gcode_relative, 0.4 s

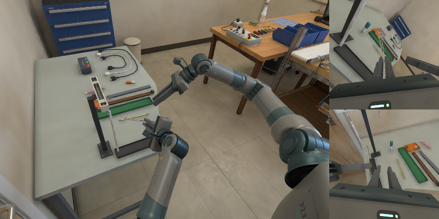R 590 -475 208, 67 32 -67, 28 -94 -16, 26. L 605 -383 153, 61 -68 -40, -14 -60 79, 8. Camera 405 175 772, 16 -72 -67, -97 -24 3

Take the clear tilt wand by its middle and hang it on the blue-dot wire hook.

T1 G91 G1 X41.1 Y-21.3 Z12.1 A2.5 B4.8 C-5.8 S25.9
T2 G91 G1 X26.0 Y-2.8 Z15.4 A5.2 B-5.6 C-0.3 S0.2
